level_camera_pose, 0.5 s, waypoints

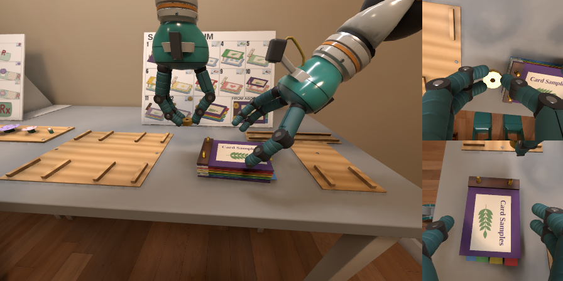R 65 125 228, -64 77 6, 2 -6 100, 100, tips 0 -59 146, 12 57 147, -12 57 147. L -50 101 273, -1 100 0, 100 1 0, 15, tips 0 19 145, 12 -13 146, -12 -14 146. Base. Head -3 30. Camera 189, 0 50 87, 100 0 0
R516531307436577506502494600100t500500500i500500500m500500500 L488525318499600500600501500015t500500500i500500500m500500500 B500500500 E500500

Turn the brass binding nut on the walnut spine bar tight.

R522533306432573507503493600100t500499500i500501500m500501500 L498528313500600500600500500000t500494498i500504499m500506498
